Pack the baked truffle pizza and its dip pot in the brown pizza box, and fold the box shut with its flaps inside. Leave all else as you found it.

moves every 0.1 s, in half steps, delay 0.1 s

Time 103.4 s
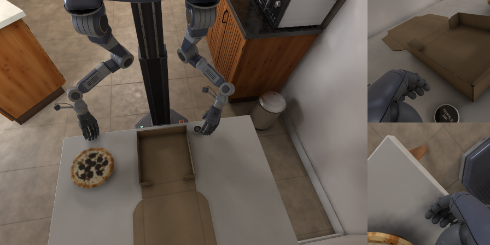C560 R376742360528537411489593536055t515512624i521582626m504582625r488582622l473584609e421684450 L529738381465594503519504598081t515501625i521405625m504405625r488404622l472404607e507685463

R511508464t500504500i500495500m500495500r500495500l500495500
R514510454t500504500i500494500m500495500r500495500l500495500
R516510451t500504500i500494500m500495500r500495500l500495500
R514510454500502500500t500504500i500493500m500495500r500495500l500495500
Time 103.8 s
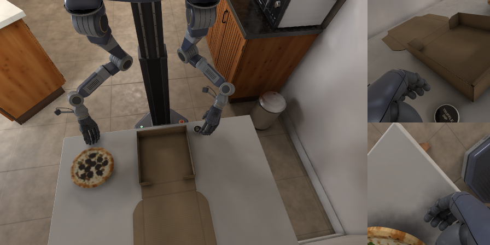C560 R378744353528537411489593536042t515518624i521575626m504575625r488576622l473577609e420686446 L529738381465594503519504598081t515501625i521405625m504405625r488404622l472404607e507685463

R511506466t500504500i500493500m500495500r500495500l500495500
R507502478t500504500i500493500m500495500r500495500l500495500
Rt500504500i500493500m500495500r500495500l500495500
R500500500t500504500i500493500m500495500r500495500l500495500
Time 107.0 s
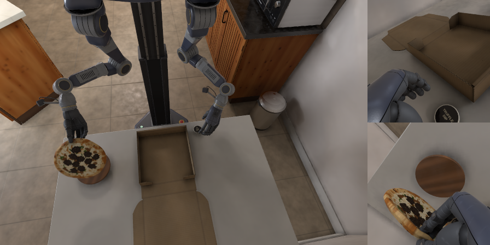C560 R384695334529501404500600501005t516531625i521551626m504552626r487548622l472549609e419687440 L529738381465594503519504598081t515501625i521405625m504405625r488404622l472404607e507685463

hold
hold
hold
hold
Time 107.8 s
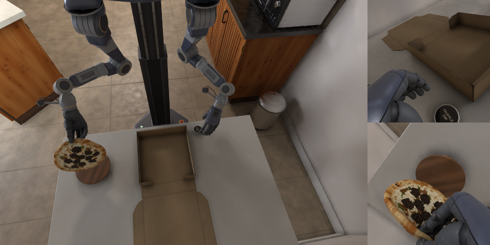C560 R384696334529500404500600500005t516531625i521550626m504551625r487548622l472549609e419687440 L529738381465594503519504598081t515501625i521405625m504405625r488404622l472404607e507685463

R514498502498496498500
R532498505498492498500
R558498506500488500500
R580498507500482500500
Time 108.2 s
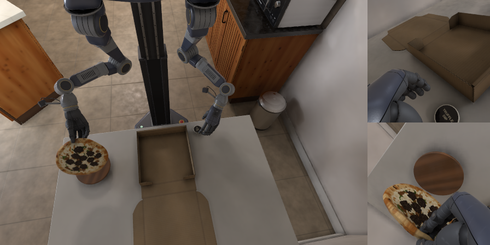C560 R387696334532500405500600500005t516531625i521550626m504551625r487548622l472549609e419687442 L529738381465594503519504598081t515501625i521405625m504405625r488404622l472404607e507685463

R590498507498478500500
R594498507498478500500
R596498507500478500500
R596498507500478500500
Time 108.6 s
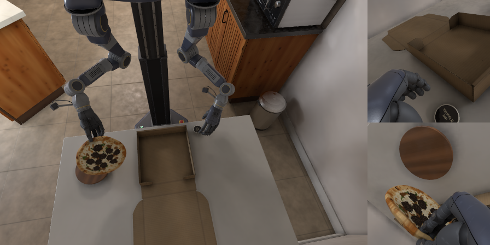C560 R407696335545500411500600500004t516531625i521550626m504551625r487548622l472549609e418684450 L529738381465594503519504598081t515501625i521405625m504405625r488404622l472404607e507685463

R594498505500478500500
R594498505498478500500
R596498507498476500500
R596498507500476498500
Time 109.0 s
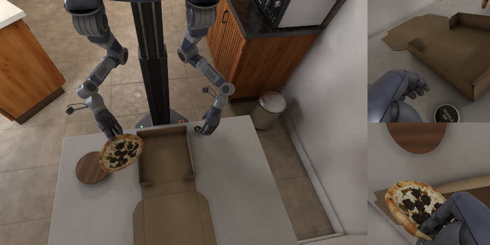C560 R429695337560500420500600500004t516531625i521550626m504551625r487548622l472549609e414683453 L529738381465594503519504598081t515501625i521405625m504405625r488404622l472404607e507685463

R594498505500478500500
R594500505500478500500
R594498505500478500500
R594498505500478500500
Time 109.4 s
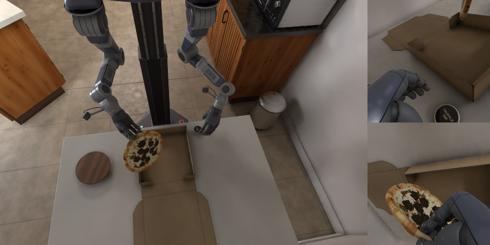C560 R450695338572500431500600500004t516532625i521550626m504551625r487547622l472549609e410684450 L529739381465594503519504598081t515501625i521405625m504405625r488404622l472404607e507685463

R592502505500478500500
R584508505500480498500
R566524502500486498500
R546542500498492500500
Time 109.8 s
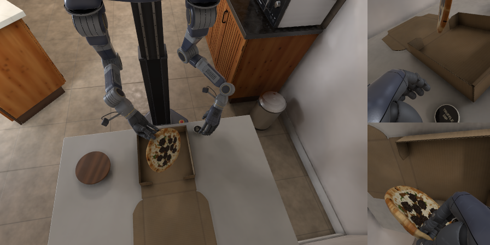C560 R471696339583500443500600500004t516532625i521550626m504551625r487547622l472549609e408687441 L529739381465594503519504598081t515501625i521405625m504405625r488404622l472404607e507685463

R524558497500496500500t500520494
R510568498502498502500
R498566502504500506500
R492562506506500510500
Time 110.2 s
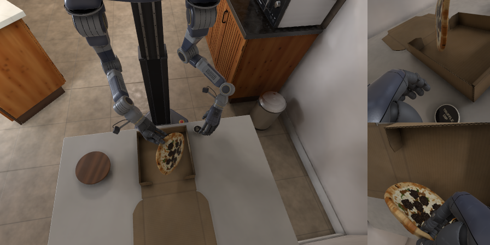C560 R478709339585501447499600501004t516532625i521550626m504551625r487547622l472549609e408688438 L529739381465594503519504598081t515501625i521405625m504405625r488404622l472404607e507685463

R484556511509500516500
R477550515513500520500
R473546517517500527500m500495498
R473544517519500531500
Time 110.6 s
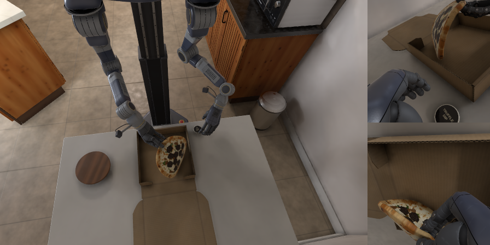C560 R475722341584514448488599508004t516532625i521550626m504551626r487547622l472549609e408688438 L529739381465594503519504598081t515501625i521405625m504405625r488404622l472404607e507685463

R473540517521500533500
R475540517521500533500i499489496
R477540515519500533500
R480540513519500531500t500520494
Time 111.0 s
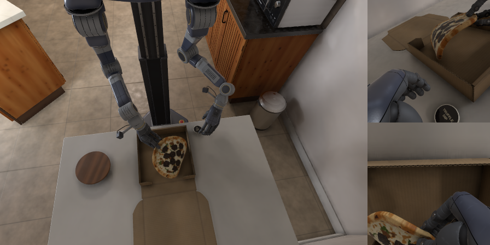C560 R469732344577541452465591522003t516532625i522550626m504551626r487547622l472549609e408689434 L529739381465594503519504598081t515501625i521405625m504405625r488404622l472404607e507685463

R484536511517500527500m501495498
R488532512515500525500
R488530510513502520500
R490526506511502518500m500494497
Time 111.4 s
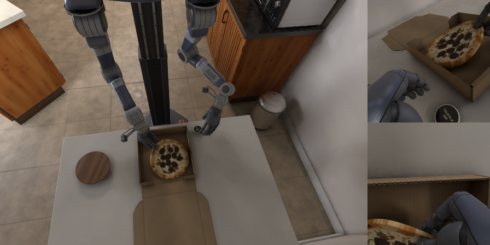C560 R465742347566562459447578533004t516532626i523550626m504551626r487549622l472549609e409690427 L529739381465594503519504598081t515501625i521405625m504405625r488404622l472404607e507685463

R494522506511500518500
R496516504511500516500
R496512504508500512500t501521493
R498506504504500508500
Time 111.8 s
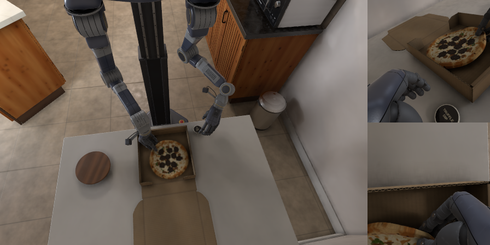C560 R463747348557574464437567539003t516532626i523550626m504551626r487549622l472549609e411690420 L529739381465594503519504598081t515501625i521405625m504405625r488404622l472404607e507685463

R498502504
R498500502502500500500
hold
hold
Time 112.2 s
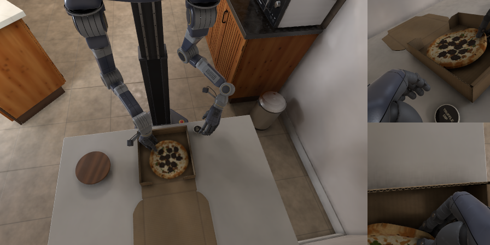C560 R463749348554577466435564541003t516532626i523550626m504551626r487549622l472549609e411690419 L529739381465594503519504598081t515501625i521405625m504405625r488404622l472404607e507685463

L496506502t500497500i500505500m500504500r500504500l501501501
R498496502t500513496i498497499m500501499r500504500l499506501 L492516502t500496500m500505500r500505500l501502501
Rt499500498i500513502m500512500r499517502l498515501 L486528501i500505500m500505500r500505500l501503501
Rt499490499i499519501m500518500r500518500l499522501 L484538501500500500500t500496500i500506500m500505500r500505500l500505502
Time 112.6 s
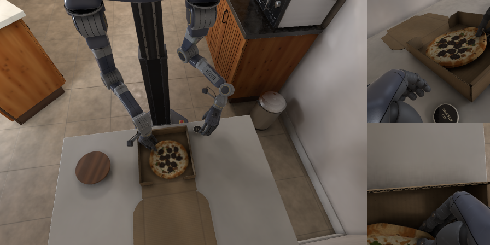C560 R463748348554577466435564541004t516532626i522550626m504552626r487550622l472550610e411690419 L529740381465593503519504598076t515499625i521409625m504408625r488407622l473405607e507685463

R498496502t500488499i499520499m500516499r501520500l501516500 L482544501t500496500i500506500m500505500r500505500
R498490502t500489500i499515498m500511499r501511498l501508499 L482544501i500505500m500505500r500505500l500508501
R496480504t500496500i500507498r501505499l502505499 L486532501500500500500t500497500i500505500m500505500r500505500l500505501
R494470506498500498500i500501499l501504499 L490520502t500496500i500505500m500505500r500505500l500504500
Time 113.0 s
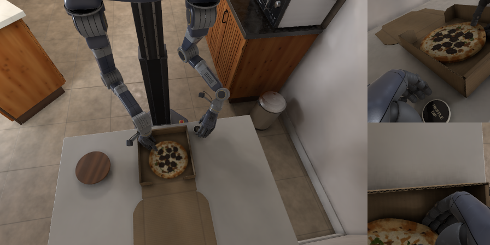C560 R463747348554577466435564541033t515523624i521571626m504571625r487572623l471570610e411690419 L525750381464593503519503598065t515495625i521415625m504414625r488413622l473412609e507685464

R492456506496500496500 Li500505500m500505500r500505500l500504500
R492446506496500494500 L498502502t500496500i500505500m500505500r500505500
R492436506494500490500 Lt500496500i500505500m500505500r500505500l500504500
R490428502490498488500 Lt500496500i500505500m500505500r500505500l500503500
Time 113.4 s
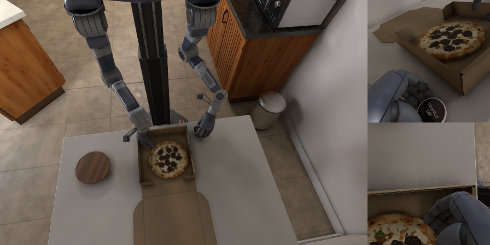C560 R461738349556575465437567540036t515522624i521572625m504572625r488573622l472574609e410690422 L524752381464593503519504598055t515491625i521421625m504420625r488418621l473418610e507685464

R480428487486492490500 Lt500496500i500505500m500505500r500505500l500503500
R471436467482484493500 Lt500496500i500505500m500505500r500505500l500503500
R458454438476474499500 Lt500495500i500505500m500505500r500505500l500504500
R449468416472466503500 Lt500501500i500499500m500505500
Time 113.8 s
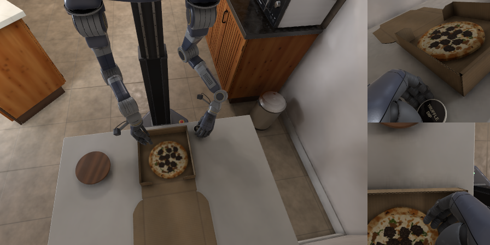C560 R457723346564566462440575529036t515522624i521572625m504572625r488573622l472574609e410690425 L524752381464593503519504598045t515487625i521427625m504426625r488421621l473422609e507685464

R443474408470462505500 Lt500501500i500499500m500505500r499505500l500504500
R441476408468460507500 Lt500496500i500502500m500500499r499509500l500508500
R443478408468462507500 L500496504t500490499i500505499m500500499r499510500
R445476410468462507500 L500488506t501485498i500507499m500501499r500507501
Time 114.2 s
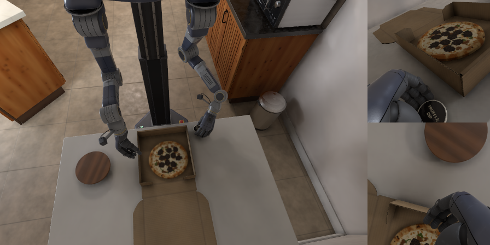C560 R446717326572561467434575494036t515522624i521572625m504572625r488573622l472574609e412690418 L524752381465593503519504598045t515488625i521427626m504430626r488425621l473427610e507685464

R445476412470462507500 L500470504i500507499m500503499r500504500
R449478418472466505500 L500450502i500508498m500505499r500503500l500501500
R462484439478474503500 L500432500t500491499i500508499
R475490463486484503500 L500426502t500493499i499507499m500504499
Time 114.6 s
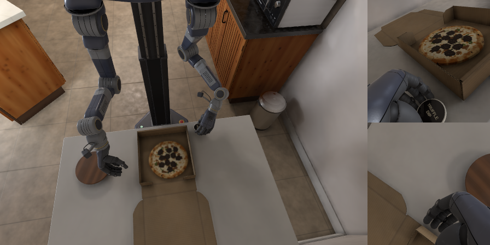C560 R434712307578557474438567460036t515522624i521572625m504572625r488573622l472574609e411689406 L524746381465593503519504598041t515484624i521427626m504428625r487434622l473432610e507684466

R489494484492492502500 L500440502
L500460502t501491499
L500480502t501489499
L500494502t501488499i500507499
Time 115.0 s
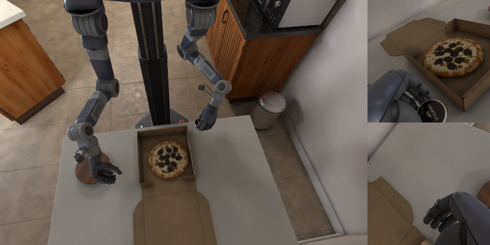C560 R431710301579556477441563450036t515522624i521572625m504572625r488573622l472574609e410688402 L524733381465593503519503598041t515485624i521428626m504429625r487435622l473433610e506683467

Lt501487498m500504499
hold
Li500508498
hold
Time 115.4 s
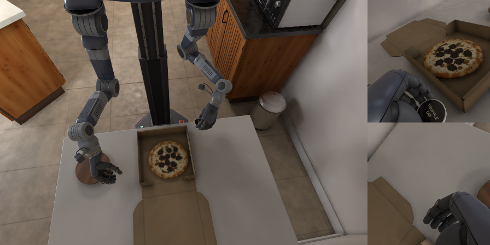C560 R431710301579556477440563450036t515522624i521572625m504572625r488573622l472574609e410688402 L524732381464593504519503598041t515484624i521428626m504429625r487435622l473433610e506683467

hold
R502498504
hold
hold
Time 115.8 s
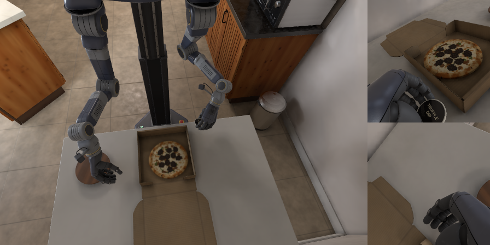C560 R431710301579556477440563450036t515522624i521572625m504572625r488573622l472574609e410688403 L524732381464593504519503598041t515484624i521428625m504429625r487435622l473433610e506683467

hold
R500504496t500492500i500508500m500508500r500508500l500508500 L484498497500504500500
R502510492 L466496491500508500500
R502512492t500493500l500507500 L441496484500512500500
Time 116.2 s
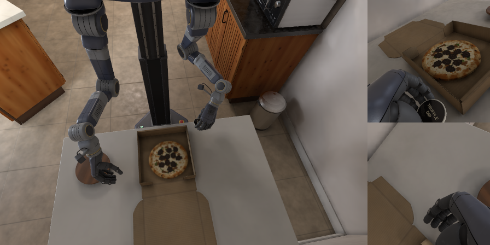C560 R431711301579556477440563450043t515518624i521576625m504576625r488577622l472579609e410688402 L521732380464593504521503598041t515484624i521428625m504429625r487435622l473433610e507683467

R502510492i500503500 L415494475500516500500t500492499i500506499m500503499
R504514488 L401492472500520500500
R507520484 L397492470498522500500
R507524478 L397492470498522500500t501490499i499507499
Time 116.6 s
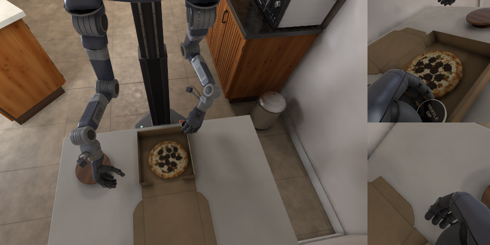C560 R432714298579556477440563450052t515514624i521580625m504580625r488581622l472583609e410687401 L503731375466593509534503594041t515485624i521428625m504429625r487435622l473433610e510683468

R507528476 L397492470500522500500t501488499m501504499
R507530476 L397492470500522502500i499508499
R507530476 L397494470500520502500
R509530476 L397492470498520500500
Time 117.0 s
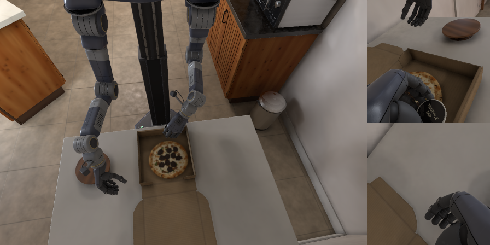C560 R434721292579556477441563450052t515514624i521580625m504580625r488581622l472583609e411686397 L480730368467593515549503587041t515485624i521428626m504429625r487435622l473433610e515686460

R509530474 L397492470498520500500
R509532474 L409500473500518500500
R507532474 L425512479500516502500
R507530474500502502500 L452530488498510502500
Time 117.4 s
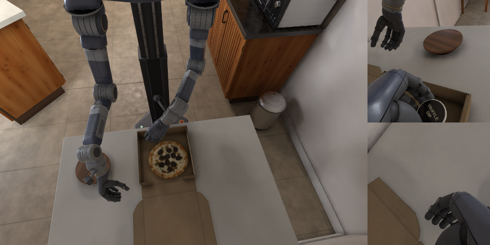C560 R436728286579556477441563450052t515514624i521580625m504580625r488581622l472583609e411684392 L459730362471593520561503579041t515485624i521428626m504429625r487435622l473433610e518690445

R509528476 L476548495498504500500
R511526478 L492558500
R509526478 L500558502500500502500
R507524478 L504552502t501490499i500507499m500503500
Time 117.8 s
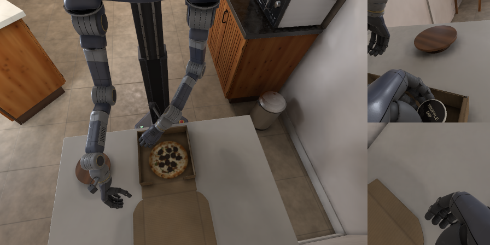C560 R437735280579557477440563451052t515514624i521580625m504580625r488581622l472583609e412682386 L453741360471593521564503577041t515485624i521428626m504429625r487435622l473433610e518690439

R507522482 L504544502t501492500i500506499
R504516488 L502534502t501492499
R502512492 L500524502t501491499m500503499
R502510492 L500514502
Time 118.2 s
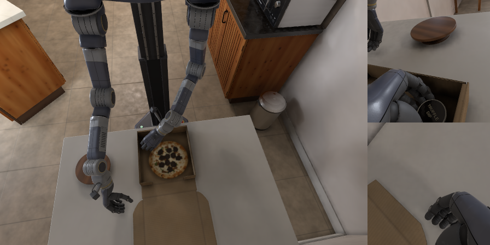C560 R438740276579557477440563451052t515514624i521580625m504580625r488581622l472583609e412678380 L454750360470593521564503577041t515485625i521428626m504429626r487435622l473433610e518690438

R504506492 L500508502
R502504498 L502506502
Lt501490499r500498501
R500498502 Lt501488499i499507498
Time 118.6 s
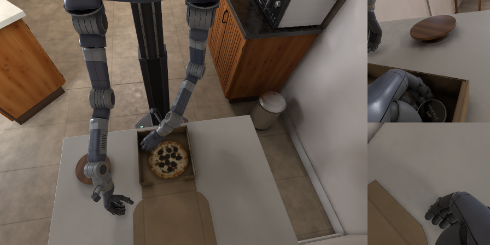C560 R439742275579557476440563451052t515514624i521580625m504580625r488581622l472583609e413676377 L453751360470593520564504577041t515485624i521428626m504430626r488437621l473433610e518690438

Lt501487498i499508498m500504499
hold
hold
L502502504t500494499i500504499m500502499r500499500
L502500504t500500501i501500500m501500500r500501500
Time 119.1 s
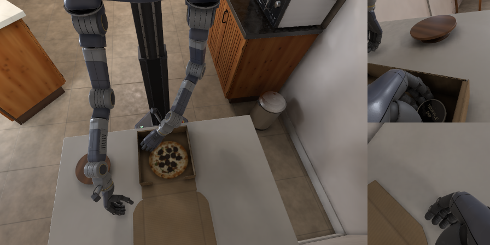C560 R439742275579557476440563451052t515514624i521580625m504580625r488581622l472583609e413676377 L454751360470593520564504577041t515484624i520428625m504430626r488436621l473433610e518690438

L500498504t500502500i500498500m500498500r500499500l500498500
L500492504t500502500i500497500m500497500r500497500l500497500
L500476502t500503500i499496500m500496500r500495500l500495500
L502458500t500505500i500492500m500491500r500489500l500489500
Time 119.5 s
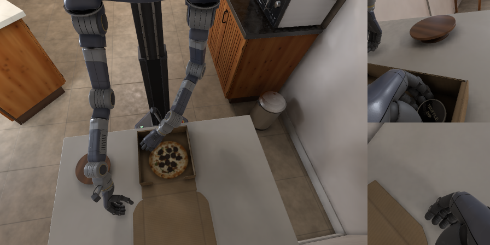C560 R439742275579557476440563451052t515514624i521580625m504580625r488581622l472583609e413677377 L454750360471593521564503577046t515487624i521426625m504427626r488434621l473430610e518690438

L500444500498502498500t500504500r500488501l501489500
L496440498494508494500t501500500r500488501l500491500
L490454488486518488500t500497500i500499500l500494499
L485470477479530481500
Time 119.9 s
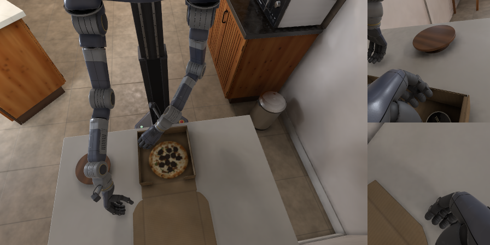C560 R439742275579557476440563451052t515514624i521580625m504580625r488581622l472583609e413677377 L453739359474595518568504574057t515490625i521418626m504419626r488421622l473418610e518690439

L479484471473538477500l500498500
L475496469469542473500
L475498467465544471500
L477498469465544471500
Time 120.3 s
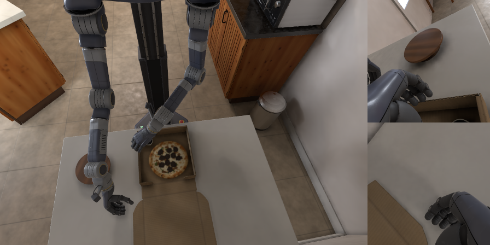C560 R439742275579557476440563451052t515514624i521580625m504580625r488581622l472583609e413677377 L449736352496600502587503550054t515488625i521419626m504419626r488419622l473416609e516690429

L479500471467544473500
L479500473471540475500
L485500477477530481500
L492500488484520487500
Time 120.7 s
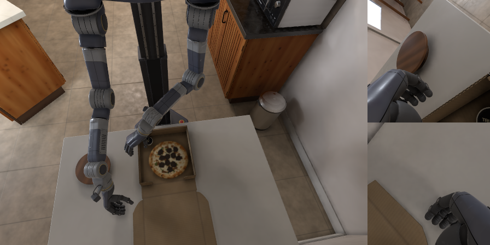C560 R439742275579557476440563451052t515514624i521580625m504580625r488581622l472583609e413677377 L445736344513596477597492521054t515488625i521419626m504419626r488419622l473416609e514688419

L496500496
L500496500498502500500
hold
hold
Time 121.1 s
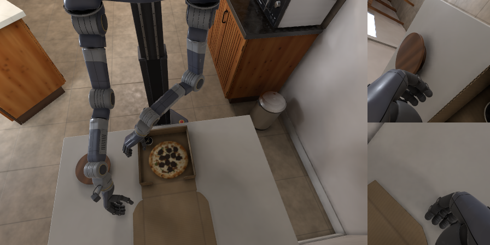C560 R439742275579557476440563451052t515514624i521580625m504580625r488581622l472583609e413677378 L444736342515595471598489515054t515488625i521419626m504419626r488419622l473416609e513687416

hold
L500500502
L500504502t500495500i500505500m500505500r500505500l500504500
L500510502
L502520502t500495500i500505500m500506500r500505500
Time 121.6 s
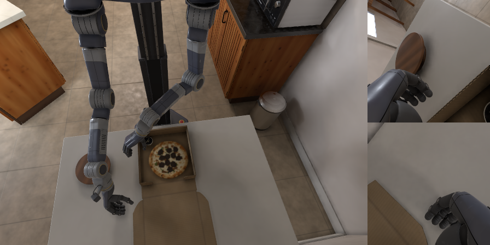C560 R439742275579557476440563451052t515514624i521580625m504580625r488581622l472583609e413677377 L444737342515595471598489516053t515487625i521419626m504419626r488420622l473417610e513687416

L502530502t500496500i500505500m500506500r500506500l500503500
L502532502t500496500i500506500m500506500r500506500l500503500
L502524502t500496500i500506500m500506500r500506500l500503500
L502514502t500495500i500506500m500506500r500506500l500504500
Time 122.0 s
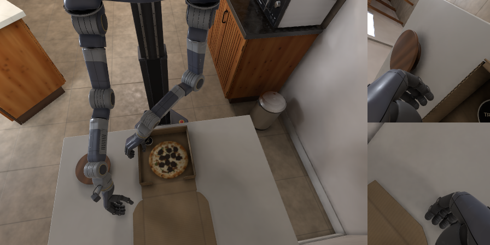C560 R439742275579557476440563451052t515514624i521580625m504580625r488581622l472583609e413677377 L444743342515595471598489516039t515481625i521427626m504428626r488427622l473422610e513687416

Lt500495500i500506500m500506500r500506500
Lt500495500i500506500m500506500r500506500l500504500
Lt500495500i500506500m500506500r500506500l500504500
Lt500495500i500506500m500506500r500506500l500504500
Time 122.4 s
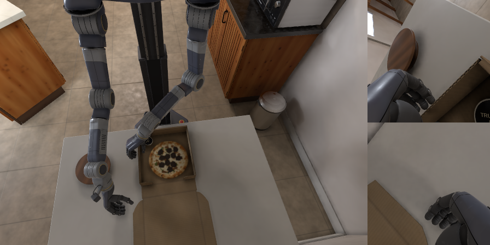C560 R439742275579557476440563451052t515514624i521580625m504580625r488581622l472583609e413677377 L444745342515595471598489515026t515476625i521434626m504435626r488435622l472426610e513687416

Lt500494500i500506500m500506500r500506500l500504500
Lt500494500i500506500m500506500r500506499l500505500
Lt500495500i500506500m500506500r500506499l500505500
Lt500494500i500506500m500506500r500506500l500506500
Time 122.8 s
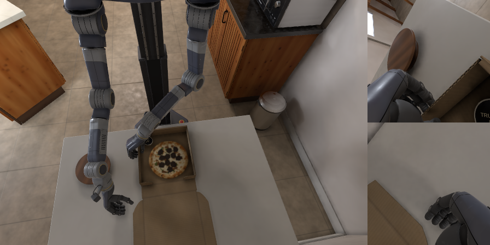C560 R439742275579557476440563451052t515514624i521580625m504580625r488581622l472583609e413677377 L444745342515595471598489516013t515469625i521441626m504442626r488442622l472431610e513687416

Lt500494499i500507499m500506499l500506500
Lt500494499i500502499m500500499r500503500l500506500
Lt500495499m500499499l500506500
Lt500497499i500503499m500502499r500505500l500511500
